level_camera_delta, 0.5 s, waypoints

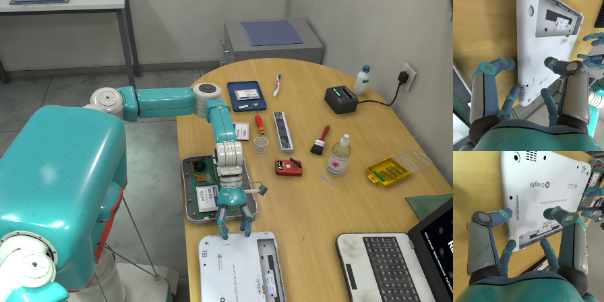R 87 862 325, -11 76 64, 61 -46 65, 68, tips 0 -42 123, 40 0 123, 0 40 123, -43 0 123. L 47 864 577, 10 77 -63, 78 -45 -43, 58, tips 0 41 123, 37 0 123, 0 -30 122, -41 0 123. Base. Camera 1674, 2 69 72, 100 -3 0

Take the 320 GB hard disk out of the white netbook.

R499489500500500500501t500501500i502500500m500502500r501500500 L501487500500500500512t500500500i505500500m500488501r500500500 B500500500
